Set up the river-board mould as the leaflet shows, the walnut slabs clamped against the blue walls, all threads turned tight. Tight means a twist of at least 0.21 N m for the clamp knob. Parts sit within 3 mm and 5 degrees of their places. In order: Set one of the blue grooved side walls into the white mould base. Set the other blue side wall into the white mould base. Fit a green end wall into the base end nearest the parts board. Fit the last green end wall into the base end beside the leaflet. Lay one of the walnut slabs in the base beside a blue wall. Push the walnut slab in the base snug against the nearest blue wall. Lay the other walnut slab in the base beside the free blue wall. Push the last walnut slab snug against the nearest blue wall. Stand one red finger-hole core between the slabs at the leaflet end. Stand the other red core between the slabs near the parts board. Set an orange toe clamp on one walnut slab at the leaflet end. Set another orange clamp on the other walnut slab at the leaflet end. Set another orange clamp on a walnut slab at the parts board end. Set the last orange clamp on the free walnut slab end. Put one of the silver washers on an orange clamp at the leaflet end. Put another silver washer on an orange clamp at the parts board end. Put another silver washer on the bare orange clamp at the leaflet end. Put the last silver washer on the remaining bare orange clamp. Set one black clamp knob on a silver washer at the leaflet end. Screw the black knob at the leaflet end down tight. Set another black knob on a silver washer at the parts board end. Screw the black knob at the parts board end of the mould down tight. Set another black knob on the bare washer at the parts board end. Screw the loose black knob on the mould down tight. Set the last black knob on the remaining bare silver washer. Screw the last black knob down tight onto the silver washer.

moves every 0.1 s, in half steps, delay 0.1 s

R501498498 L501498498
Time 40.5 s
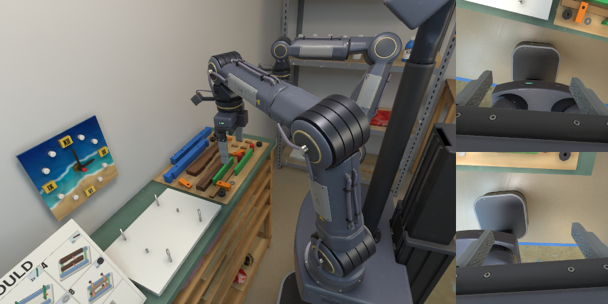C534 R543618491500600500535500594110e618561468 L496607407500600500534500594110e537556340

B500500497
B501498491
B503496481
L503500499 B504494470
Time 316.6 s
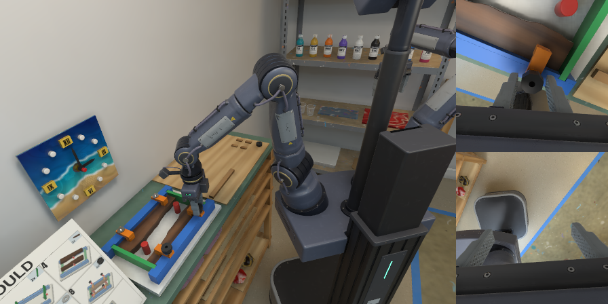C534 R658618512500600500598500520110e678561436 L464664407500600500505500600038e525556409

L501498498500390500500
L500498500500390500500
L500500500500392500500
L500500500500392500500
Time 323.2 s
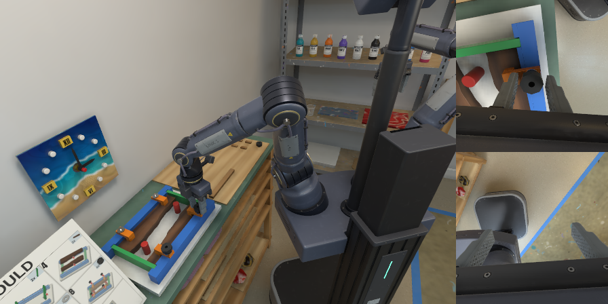C534 R658618512500600500598500520110e678561436 L464664407500600500581500441038e527562388

L500500500500392500500
L502500501500394500500
L503500499500392500500
L501500498500392500500
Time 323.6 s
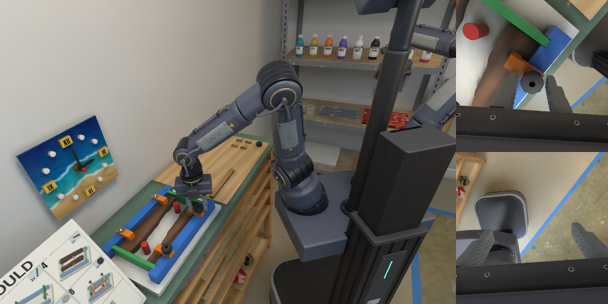C534 R658618512500600500598500520110e678561436 L464664407500600500599500515038e526558400

L500500500500392500500
L500498500500390500500
L500498500500392500500
L500500500500390500500
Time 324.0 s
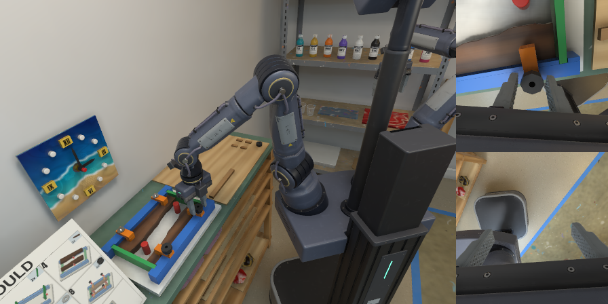C534 R658618512500600500598500520110e678561436 L464664407500600500560500580038e525557406

L500500500500392500500
L503500499500388500500
L501498498500390500500
L500498500500392500500
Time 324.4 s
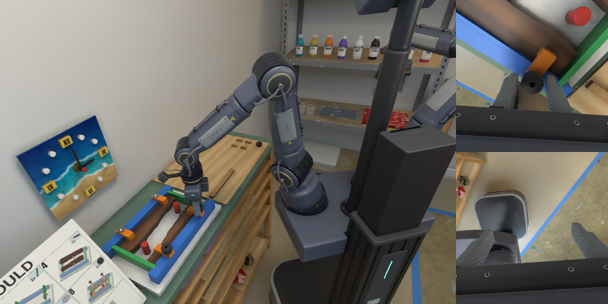C534 R658618512500600500598500520110e678561436 L464664407500600500485500599038e525556410

L500500500500392500500
L502500501500392500500
L500500500500390500500
L501500498500414500500
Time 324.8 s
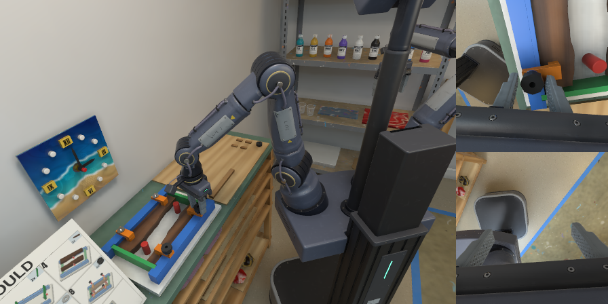C534 R658618512500600500598500520110e678561436 L464664407500600500420500560038e524556412

L501500498500456500500
hold
hold
L500498500
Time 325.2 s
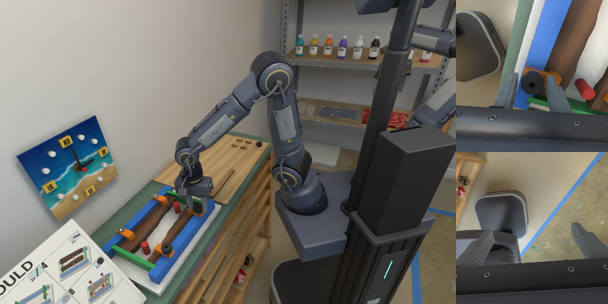C534 R658618512500600500598500520110e678561436 L464664406501600500403501524038e524556413

L500498500502500501461
hold
hold
hold
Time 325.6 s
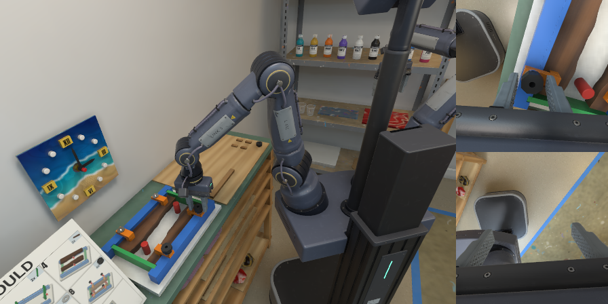C534 R658618512500600500598500520110e678561436 L464664407500600501403500524038e524556413

hold
hold
L503500499500524500500
L503500499500566500500
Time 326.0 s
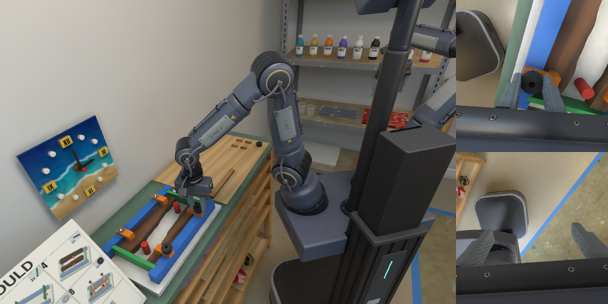C534 R658618512500600500598500520110e678561436 L464664407500600501403500525028e524556413

L503500499500598500500
L503500499500608500500
L503500499500610500500
L503500499500610500500
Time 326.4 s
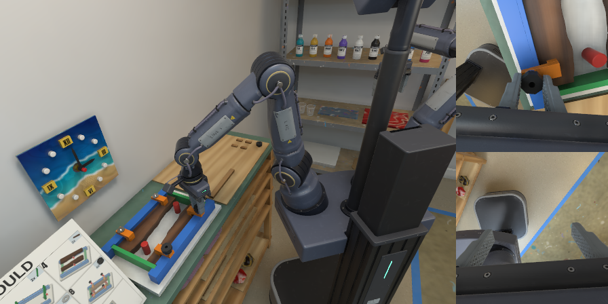C534 R658618512500600500598500520110e678561436 L464664407500600500440500580028e524556412

L503500499500610500500
L503500499500610500500
L503500499500612500500
L503500499500612500500e506504478
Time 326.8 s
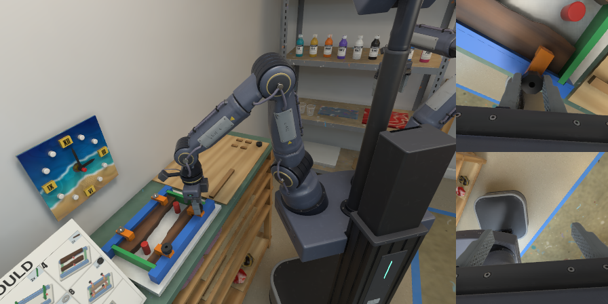C534 R658618512500600500598500520110e678561436 L464664407500600500515500599028e525556410

L503500499500610500500
L503500499502610501500
L501500498502612501500
L501500498502610501500
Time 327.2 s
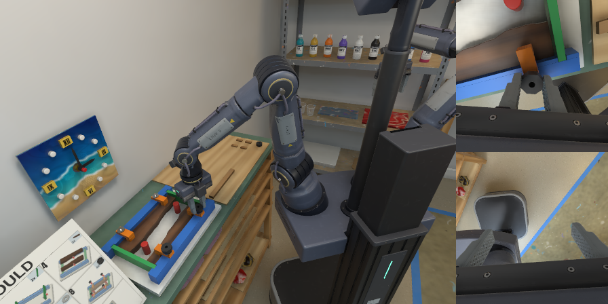C534 R658618512500600500598500520110e678561436 L464664407500600500581500559028e525557406

L501500498502608501500
L501500498502608501500
L501500498502610501500
L501500498500608500500
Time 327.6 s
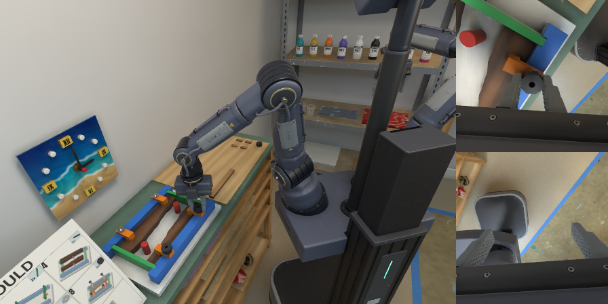C534 R658618512500600500598500520110e678561436 L464664407500600500599500484028e526559399

L501500498501608498500
L501500498501608498500
L501500498501610498500
L501500498501610498500
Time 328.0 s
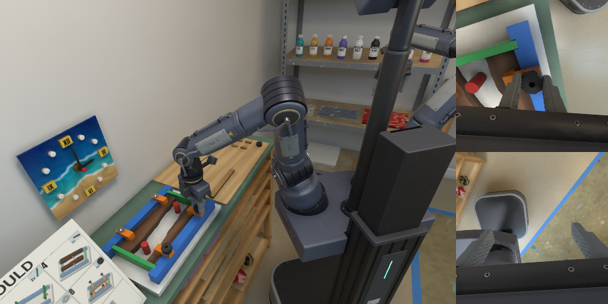C534 R658618512500600500598500520110e678561436 L464664407500600500559500420028e527563387

L501500498501610498500
L501500498501608498500e492552428
L501500498501586498500e491552436
L501500498501544498500
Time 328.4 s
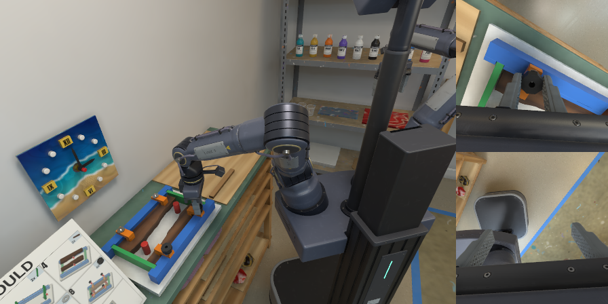C534 R658618512500600500598500520110e678561436 L464664407500600500486500401028e527572373

hold
hold
hold
L501500498500498500510
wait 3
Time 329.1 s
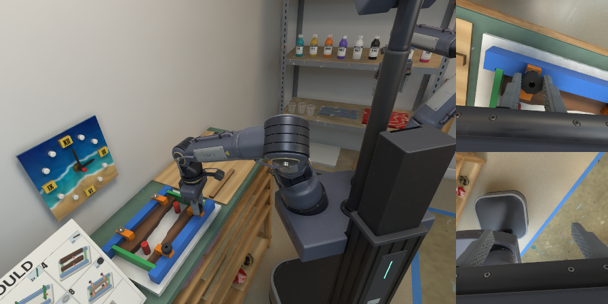C534 R658618512500600500598500520110e678561436 L464664407500600500475500403028e526576368

hold
hold
L501498503500476500500
L501498503500434500500
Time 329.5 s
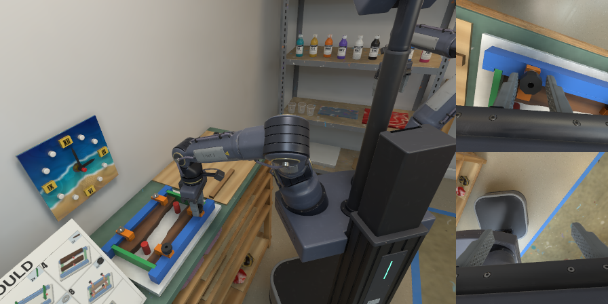C534 R658618512500600500598500520110e678561436 L464664406500600500475500403038e526576368

L500500500500404500500
L500500500500392500500
L500498500500392500500
L500498500500392500500
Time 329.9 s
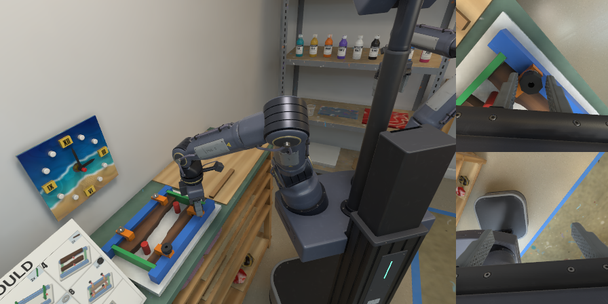C534 R658618512500600500598500520110e678561436 L464664406500600500534500406038e527569378

L500500500500392500500
L500500500500392500500
L502500501500390500500
L502498501500392500500
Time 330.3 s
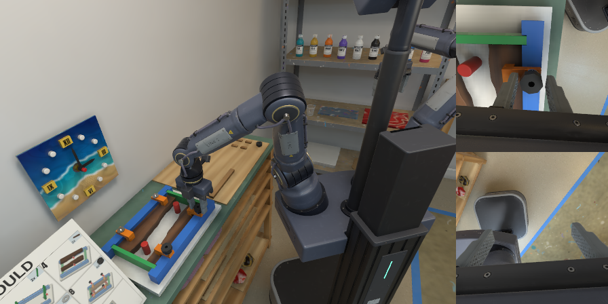C534 R658618512500600500598500520110e678561436 L464664406500600500590500457038e527561391

L500498500500392500500
L500500500500392500500
L500500500500390500500
L500500500500390500500
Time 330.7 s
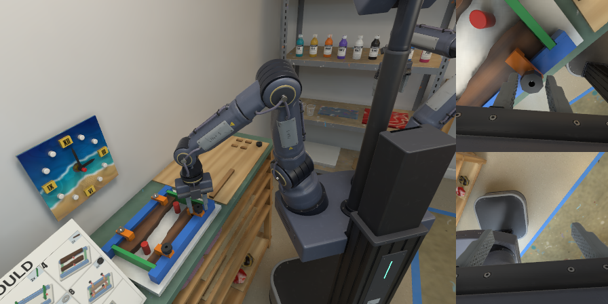C534 R658618512500600500598500520110e678561436 L464664407500600500594500533038e526558402

L501500498500392500500
L501500498500392500500
L500498500500392500500
L500498500500390500500
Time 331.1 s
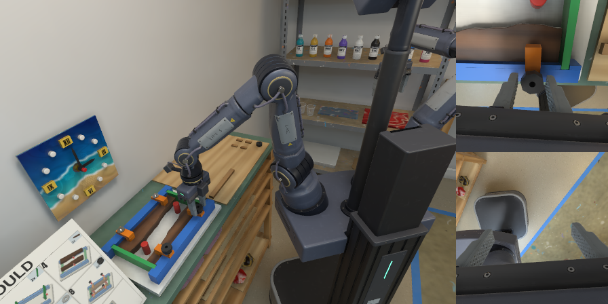C534 R658618512500600500598500520110e678561436 L464664406500600500543500590038e525557408

L502500501500390500500
L502500501500390500500
L500498500500392500500
L501498498500392500500
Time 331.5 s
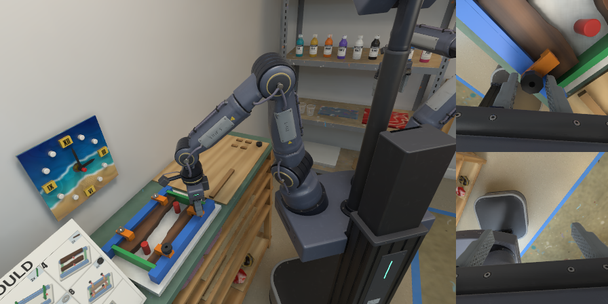C534 R658618512500600500598500520110e678561436 L464664407500600500466500594038e524556410

L501500498500392500500
L500500500500390500500
L500500500500414500500
L500500500500456500500
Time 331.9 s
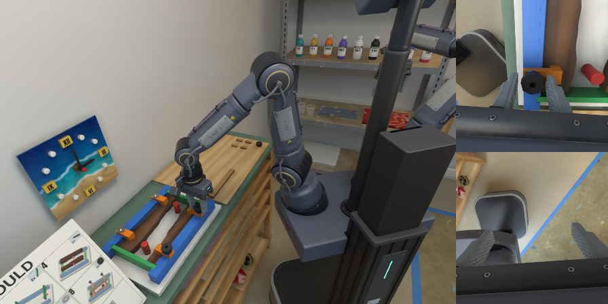C534 R658618512500600500598500520110e678561436 L464664407501600500410501543038e524556412

L500498500500488500500
L500498500
hold
L501500498502500501461
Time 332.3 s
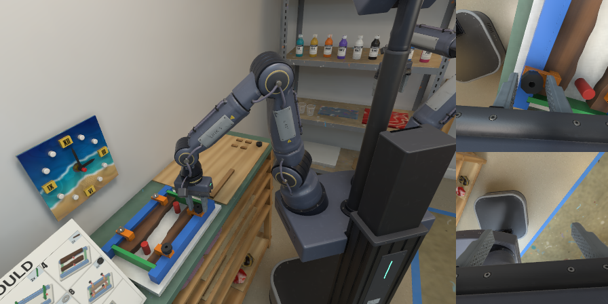C534 R658618512500600500598500520110e678561436 L464664407501600500403501524038e524556413

hold
L501500498500500500500
hold
hold
